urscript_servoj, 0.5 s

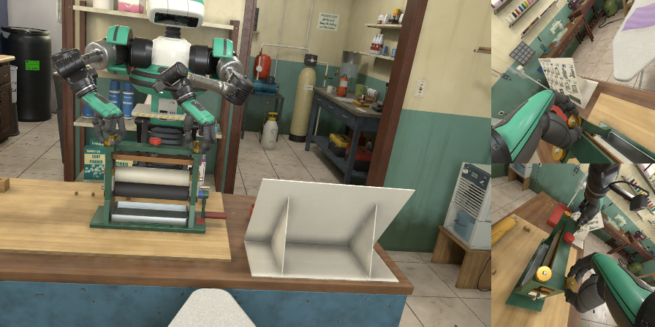R joints 79 25 -65 49 100 -78 -59, 609 -130 276, 1 0 -100, 20 98 0, 18, tips 15 31 122, 24 66 124, 6 63 123, -10 41 63, -21 39 57. L joints 76 12 -65 63 29 -109 95, 607 120 276, 1 0 -100, -51 -86 0, 20, tips 15 -30 123, 23 -64 124, 6 -65 123, -10 -40 63, -21 -39 57. Torso joints 427. Base. Camera 1789 89 630, -94 14 -31, 11 99 12
servoj([1.3860, 0.4339, -1.1309, 0.8505, 1.7435, -1.3676, -1.0375]) # right
rq_move(206) # right
set_thumb([0.015, 0.031, 0.122]) # right
set_index([0.024, 0.066, 0.124]) # right
set_middle([0.006, 0.063, 0.123]) # right
set_ring([-0.010, 0.041, 0.063]) # right
set_little([-0.021, 0.039, 0.057]) # right
servoj([1.3227, 0.2028, -1.1397, 1.1073, 0.5085, -1.8978, 1.6581]) # left
rq_move(203) # left
set_thumb([0.015, -0.030, 0.123]) # left
set_index([0.023, -0.064, 0.124]) # left
set_middle([0.006, -0.065, 0.123]) # left
set_ring([-0.010, -0.040, 0.063]) # left
set_little([-0.021, -0.039, 0.057]) # left
set_torso([0.427])
set_base([0.000, 0.000, 0.0000])

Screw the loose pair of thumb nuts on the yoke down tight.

servoj([1.3727, 0.5875, -1.2190, 1.1563, 1.6164, -1.1409, -0.5364]) # right
rq_move(248) # right
set_thumb([0.019, 0.061, 0.111]) # right
set_index([0.022, 0.048, 0.119]) # right
set_middle([0.006, 0.049, 0.118]) # right
set_ring([-0.010, 0.041, 0.058]) # right
set_little([-0.021, 0.040, 0.053]) # right
servoj([1.2905, 0.3342, -1.1362, 1.2959, 0.5563, -1.7545, 1.4258]) # left
rq_move(247) # left
set_thumb([0.018, -0.061, 0.110]) # left
set_index([0.021, -0.049, 0.119]) # left
set_middle([0.005, -0.051, 0.118]) # left
set_ring([-0.010, -0.041, 0.058]) # left
set_little([-0.021, -0.040, 0.053]) # left
set_base([0.000, 0.000, 0.0002])
